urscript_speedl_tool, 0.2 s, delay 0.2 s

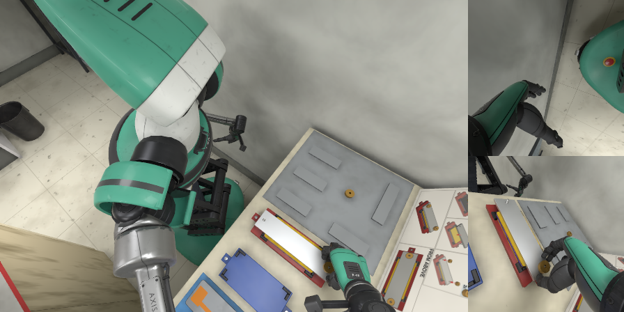R 222 659 47, 1 100 -1, 13 1 99, 36, tips 15 21 124, 24 72 125, 6 72 125, -10 41 66, -22 39 59. L -94 969 665, -80 60 9, -57 -69 -44, 96, tips 15 12 123, 21 -106 124, 4 -106 125, -13 -107 122, -28 -104 102. Base. Camera 1574, -3 86 51, 100 4 0

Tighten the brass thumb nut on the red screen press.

speedl(in_tool([0.000, 0.002, 0.002, 0.00, 0.00, -1.91]), a=5) # right
rq_move(160) # right
set_thumb([0.000, 0.000, 0.000]) # right
set_index([0.000, 0.000, 0.000]) # right
set_middle([0.000, 0.000, 0.000]) # right
set_ring([0.000, 0.000, 0.000]) # right
set_little([0.000, 0.000, 0.000]) # right
speedl(in_tool([0.000, 0.000, 0.000, 0.00, 0.00, 0.00]), a=5) # left
rq_move(0) # left
set_thumb([0.000, 0.000, 0.000]) # left
set_index([0.000, 0.000, 0.000]) # left
set_middle([0.000, 0.000, 0.000]) # left
set_ring([0.000, 0.000, 0.000]) # left
set_little([0.000, 0.000, 0.000]) # left
set_base([0.000, 0.000, 0.00])
